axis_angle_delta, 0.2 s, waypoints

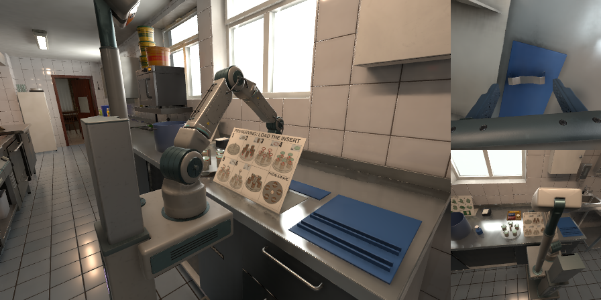R 591 58 65, -9 -3 -100, 94 34 -9, 81. Base. Camera -233 -610 429, 59 76 -25, 78 -62 -3

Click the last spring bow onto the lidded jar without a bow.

position: -0.1 -0.1 -3.0
base: 0.0 0.0 0.0
